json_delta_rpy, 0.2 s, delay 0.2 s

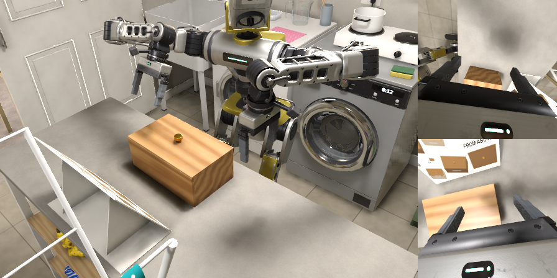R 402 -183 255, 49 -10 -87, -20 -98 0, 110. L 465 255 252, 0 0 -100, 98 -20 0, 110. Base. Camera 1171 576 852, -67 -45 -59, -53 85 -5

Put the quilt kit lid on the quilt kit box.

{"done": true}
